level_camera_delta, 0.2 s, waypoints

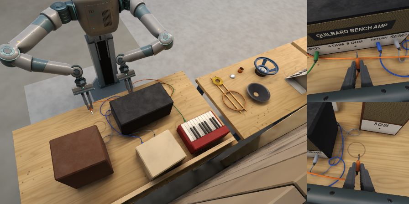R -352 1070 620, 24 82 -52, -91 1 -41, 13. L -87 1114 792, 28 82 -51, -88 0 -48, 13. Base. Camera 1168, 6 84 54, 100 -8 0

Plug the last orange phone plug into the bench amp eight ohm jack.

R500500500500500500488 L507498487500500500487 B500500500
